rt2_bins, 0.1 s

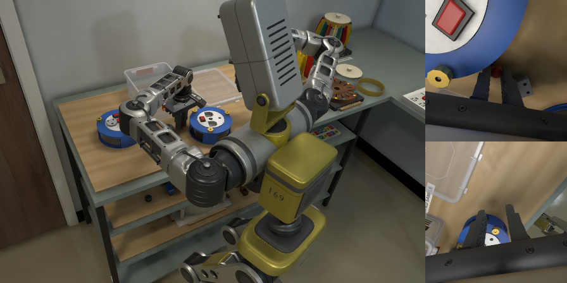R 370 -310 985, 0 0 -100, -89 -45 0, 30. L 449 -72 853, 0 1 -100, 2 100 1, 17. Base. Camera -312 642 1705, 48 -57 -66, -72 -69 7

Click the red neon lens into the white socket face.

0 128 128 128 128 128 128 184 128 128 136 128 128 128 255 128 128 128
